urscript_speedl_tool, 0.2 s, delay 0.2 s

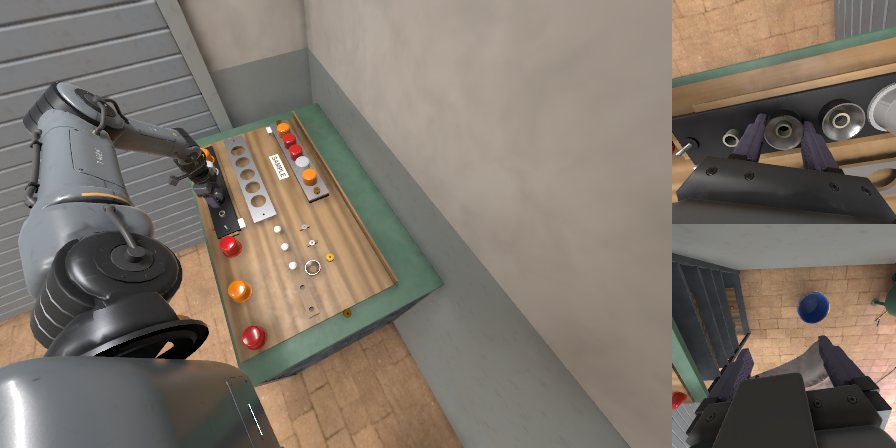R 358 565 -228, 0 100 0, 57 0 -82, 94. L -450 792 550, 0 100 0, -6 0 100, 49. Base. Head 55 61. Camera 832, 0 87 48, 100 0 0

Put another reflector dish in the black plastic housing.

speedl(in_tool([0.000, 0.000, 0.000, 0.00, 0.00, 0.00]), a=5) # right
rq_move(0) # right
speedl(in_tool([0.000, 0.000, 0.000, 0.00, 0.00, 0.00]), a=5) # left
rq_move(82) # left
set_base([0.000, 0.000, 0.00])
set_head([0.00, 0.00])
